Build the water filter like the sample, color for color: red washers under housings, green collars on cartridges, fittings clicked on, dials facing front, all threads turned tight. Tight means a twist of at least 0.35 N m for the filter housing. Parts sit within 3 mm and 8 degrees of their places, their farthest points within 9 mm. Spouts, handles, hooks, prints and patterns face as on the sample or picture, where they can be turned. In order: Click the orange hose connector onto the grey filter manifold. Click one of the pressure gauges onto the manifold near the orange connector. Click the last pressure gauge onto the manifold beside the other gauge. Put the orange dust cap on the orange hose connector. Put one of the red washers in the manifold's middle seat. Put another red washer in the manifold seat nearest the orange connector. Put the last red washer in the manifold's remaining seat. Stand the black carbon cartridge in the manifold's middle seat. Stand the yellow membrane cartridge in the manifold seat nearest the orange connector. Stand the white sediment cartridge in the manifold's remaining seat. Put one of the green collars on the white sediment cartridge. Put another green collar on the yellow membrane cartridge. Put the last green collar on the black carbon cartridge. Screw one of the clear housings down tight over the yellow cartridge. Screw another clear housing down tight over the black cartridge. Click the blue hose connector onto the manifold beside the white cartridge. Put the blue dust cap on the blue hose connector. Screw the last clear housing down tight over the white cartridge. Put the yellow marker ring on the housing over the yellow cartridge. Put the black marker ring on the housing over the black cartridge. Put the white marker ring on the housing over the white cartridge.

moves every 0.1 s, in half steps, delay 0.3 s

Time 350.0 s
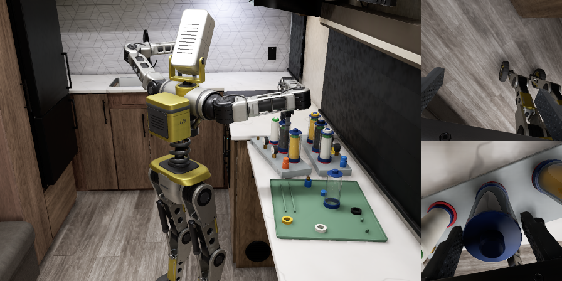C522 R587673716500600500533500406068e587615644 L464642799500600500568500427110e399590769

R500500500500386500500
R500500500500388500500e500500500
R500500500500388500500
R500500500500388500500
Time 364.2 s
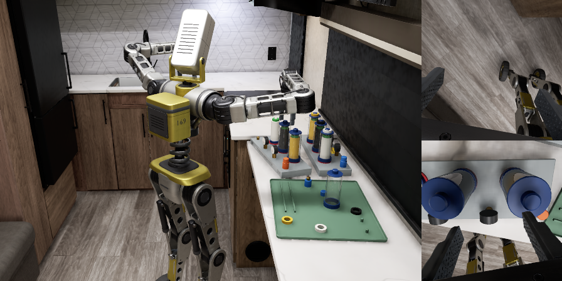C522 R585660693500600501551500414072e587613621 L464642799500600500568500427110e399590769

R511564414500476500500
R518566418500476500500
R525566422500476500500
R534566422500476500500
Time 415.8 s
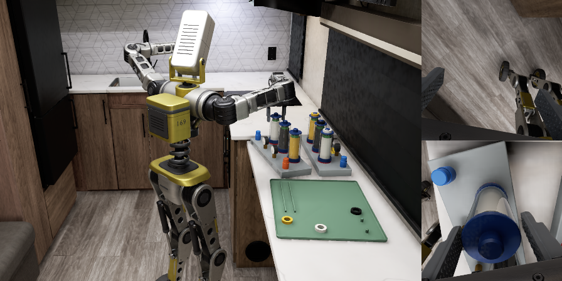C522 R580674744500600500589500545069e576614673 L464642799500600500568500427110e399591769

R500502500499388502500
R500500500500388500500
R500500500500388500500e499498502
R500500500500388500500
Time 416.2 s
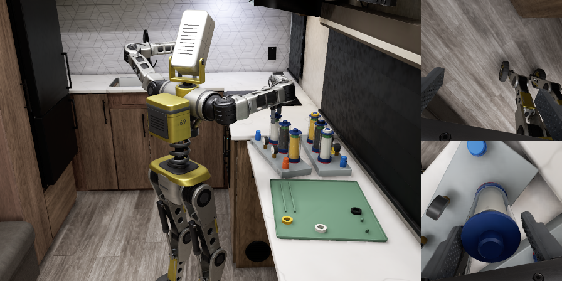C522 R580674744500600500528500596069e577616672 L464642799500600500568500427110e399591769

R500500500500390500500
R500500500500396500500
R500500500500434500500
R500500500500476500500
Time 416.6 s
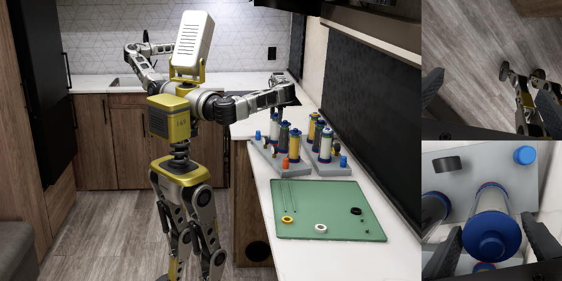C522 R580674744500600500448500585069e577616672 L464642799500600500568500427110e399591769

hold
hold
R500500500500508500487
R500500500500520500500
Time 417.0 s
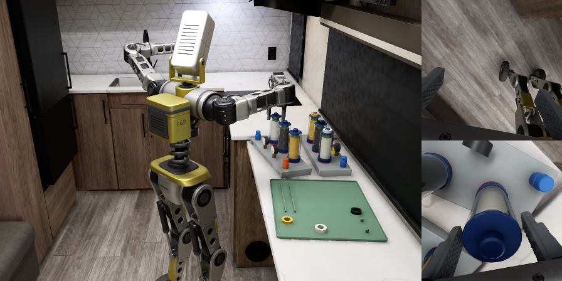C522 R580674744500600500419500559069e577617672 L464642799500600500569500427110e399591769

R500500500500552500500
R500500500500586500500
R500500500500602500500
R500500500500604500500
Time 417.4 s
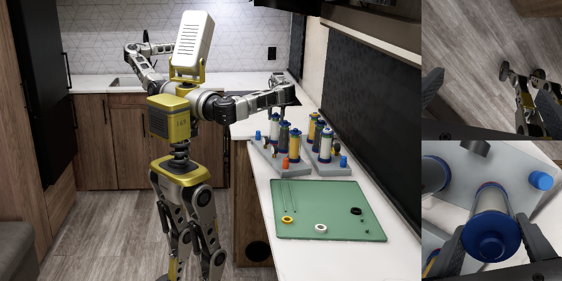C522 R580674744500600500426500568058e577617672 L464642799500600500569500427110e399591769

R500500500500604500500
R500500500500606500500e498488499
R500500500500606500500
R500500500500604500500
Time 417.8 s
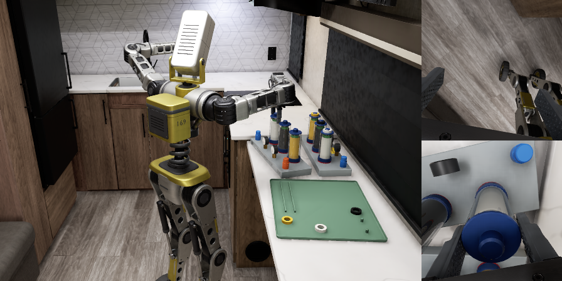C522 R580674744500600500491500600058e577616672 L464642799500600500568500427110e399591769

R500498500500604500500
R502498501500606500500
R501498502500606500500
R501498502500604500500
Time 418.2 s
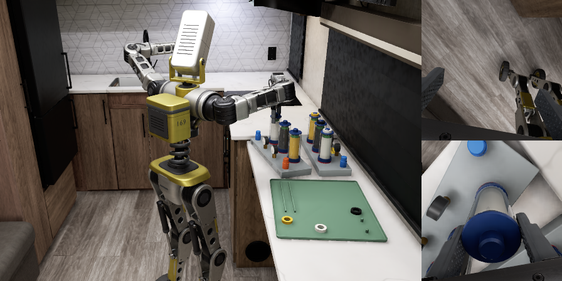C522 R580674744500600500563500577058e577614672 L464642799500600500568500427110e399591769

R501498502500604500500
R501498502500606500500
R501498502500606500500
R501498502500606500500
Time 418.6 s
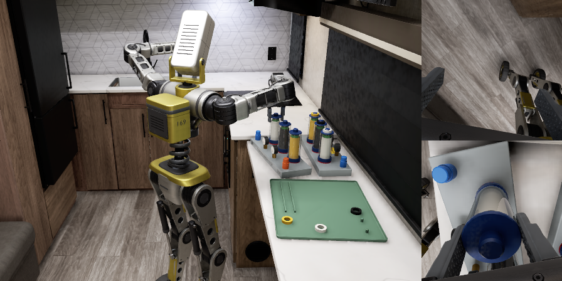C522 R579674744500600500599500511058e576614673 L464642799500600500568500427110e399591769

R501498502500606500500
R503498503501604498500e496484501
R504498501501604498500
R502498501500602500500
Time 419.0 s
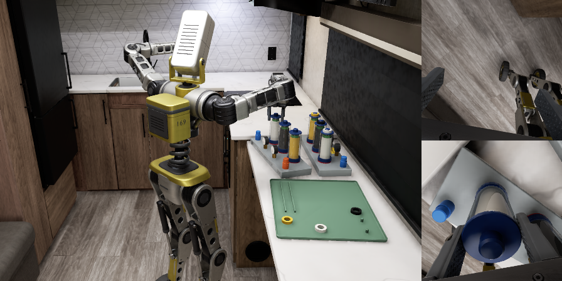C522 R579674744500600500578500438058e576613673 L464642799500600500568500427110e399591769

R500500500500496500497
hold
hold
hold
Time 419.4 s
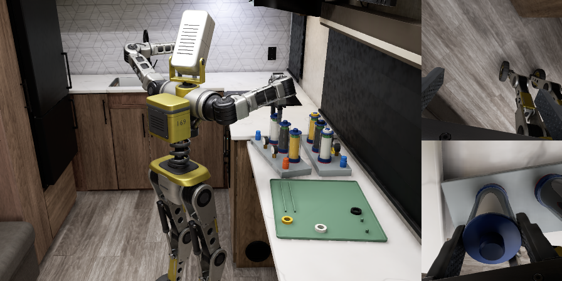C522 R580674744500600500523500403059e576611673 L464642799500600500569500427110e399591769

hold
R500500500500526500500
R500500500500550500500
R500500500500538500500
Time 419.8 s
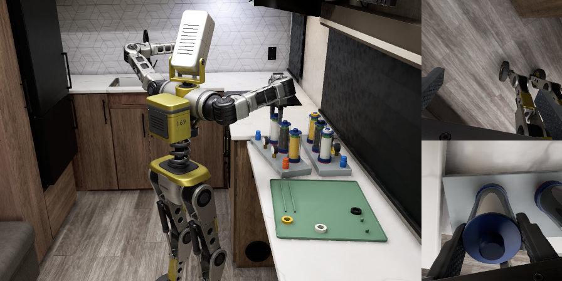C522 R580674744500600500543500410058e576611673 L464642799500600500568500427110e399591769

hold
R500500500500504500500
hold
hold
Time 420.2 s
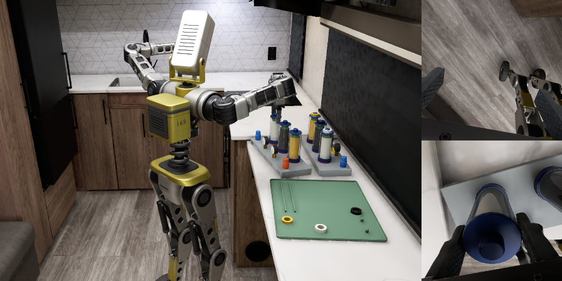C522 R580674744500600500521500402059e576611673 L464642799500600500568500427110e399591769

R500500500500504500490
R500500500500506500500
R500500500500506500500
R500500500500508500500
hold
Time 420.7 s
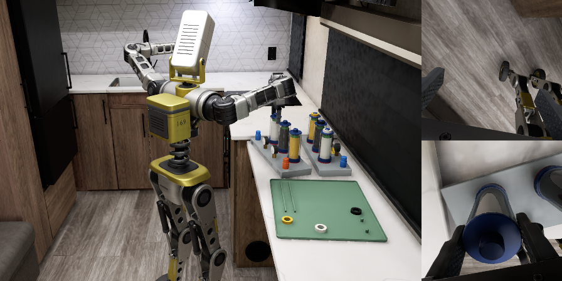C522 R580674744500600500520500402058e576611673 L464642799500600500569500427110e399591769

hold
R500500500500506500514
hold
hold
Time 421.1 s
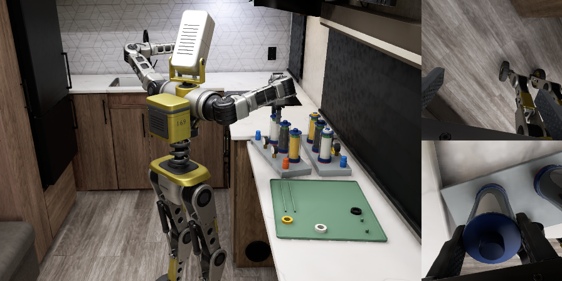C522 R580674744500600500519500402058e576611673 L464642799500600500568500427110e399591769

hold
R500498500
R500484500
R498464499
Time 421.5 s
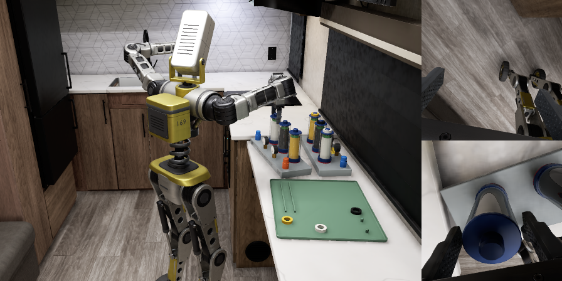C522 R580674744500600500517500401072e576611673 L464642799500600500568500427110e399591769

R500442492
R501432477500502500500
R503450449500504500500
R505474420499506502500
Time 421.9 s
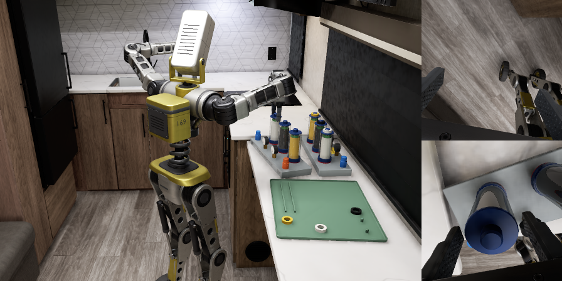C522 R580667744500600500517500401072e576607672 L464642799500600500568500427110e399591769

R509492400499506502500
R511498393500506500500e529486394
R510500388500506500500
R509500386498508501500
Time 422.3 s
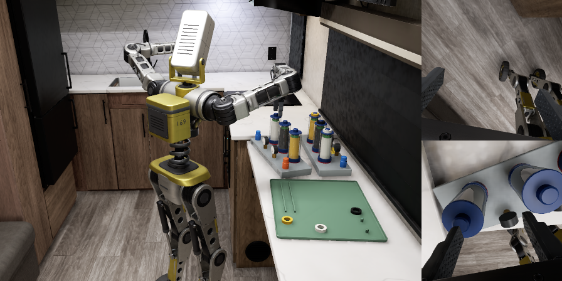C522 R581660729500600500513500401072e581602656 L464642799500600500568500427110e399591769

R511502386498508501500
R510500388500508500500
R506500387500508500500
R505502387498508501500
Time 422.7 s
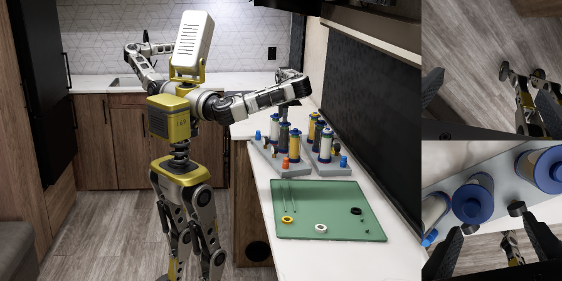C522 R583660705500600500508500400072e585602632 L464642799500600500568500427110e399591769

R505506387498506501500
R503512390498506499500
R501524392498508499500
R498536395498508501500
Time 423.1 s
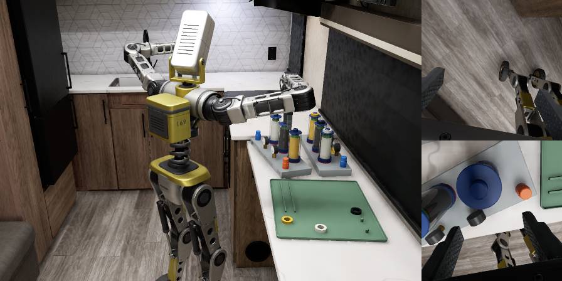C522 R584660680500600500502500400072e582608608 L464642799500600500568500427110e399591769

R495542396499506502500
R495544398500506500500
R491544397498506499500
R489542397498506499500e411568428
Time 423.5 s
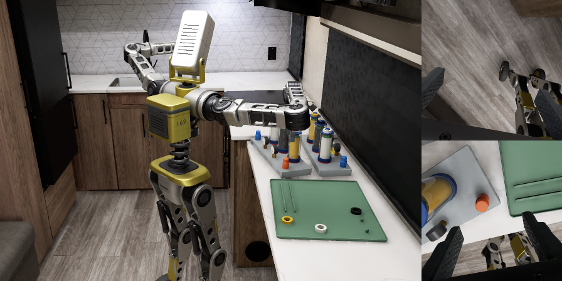C522 R584667658500600500497500400072e572620587 L464642799500600500568500427110e399591769

R487542396498508499500e403568440
R486544400500508500500e393552445
R484544399499506502500e391528453
R482544399498506501500e389522461
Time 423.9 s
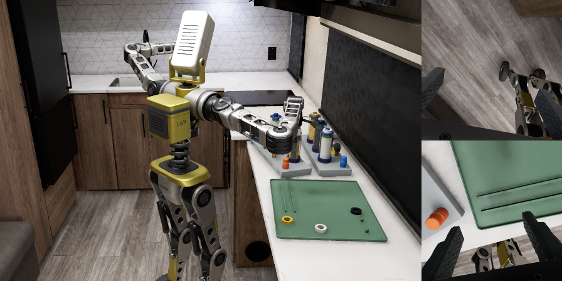C522 R582676635500600500492500400072e553634571 L464642799500600500568500427110e399591769

R480544398498508499500e386508468
R478542399500508500500e392488476
R478542399500506500500e400490487
R478542399500506500500e410486494
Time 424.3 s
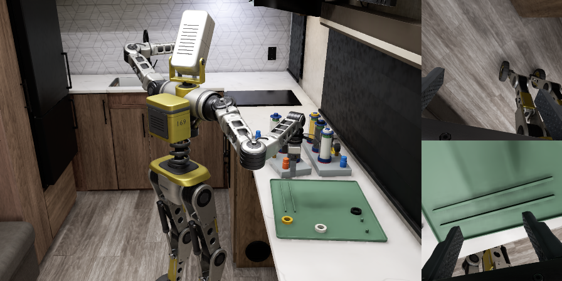C522 R578686614500600500487500401072e528639562 L464642799500600500569500427110e399591769

R475544401500508500500e426456495
R477544403498508499500e443430494
R481538411498506499500e463436497
R483532424500504500500e480448498
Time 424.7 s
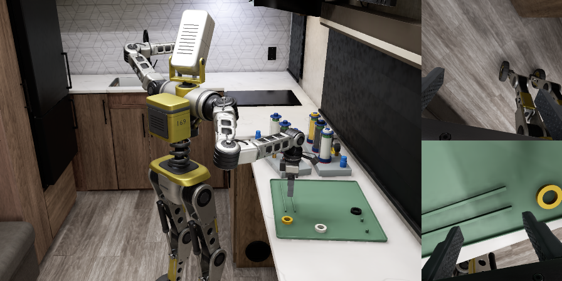C522 R573695592499600501482501402072e509634560 L464642799500600500569500427110e399591769

R487522446500504500500e489462501
R491514468e496476501
R496506486e502486501
Re500494500
